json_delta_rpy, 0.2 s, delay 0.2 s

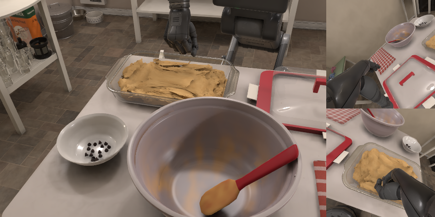R 491 -67 71, -27 19 -94, 96 6 -26, 0, tips 33 64 104, 21 42 63, 5 40 64, -10 37 59, -22 37 55. L 459 402 318, 0 0 -100, -100 0 0, 96, tips 15 12 123, 21 -106 124, 4 -106 125, -13 -107 122, -28 -104 102. Base. Camera 1280 257 558, -68 -37 -64, -44 90 -6

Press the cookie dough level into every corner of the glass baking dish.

{"right": {"position": {"x": -1.4, "y": 9.4, "z": -32.7}, "rotation": {"roll": 0.1, "pitch": 0.1, "yaw": -0.4}}, "left": {"position": {"x": -0.4, "y": -0.1, "z": 0.2}}}
